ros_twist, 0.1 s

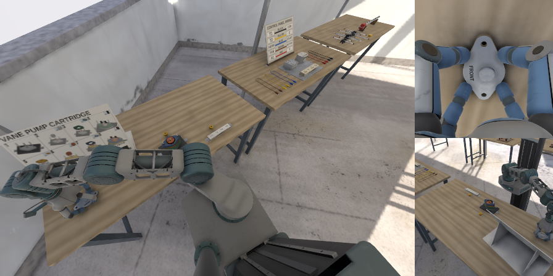R 354 606 17, 0 0 -100, 93 -38 0, 59, tips 0 -38 157, 39 0 157, 0 40 157, -40 0 157. Base. Camera 5 133 717, 51 -23 -83, -41 -91 0

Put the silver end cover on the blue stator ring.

twist: {linear: {x: -0.002, y: 0.001, z: 0.010}, angular: {x: 0.00, y: 0.00, z: 0.00}}
gripper: {position: 0.042}
thumb: {thumb_x: 0.000, thumb_y: 0.000, thumb_z: 0.000}
index: {index_x: 0.000, index_y: 0.000, index_z: 0.000}
middle: {middle_x: 0.000, middle_y: 0.000, middle_z: 0.000}
ring: {ring_x: 0.000, ring_y: 0.000, ring_z: 0.000}
cmd_vel: {linear: {x: 0.000, y: 0.000}, angular: {z: 0.00}}
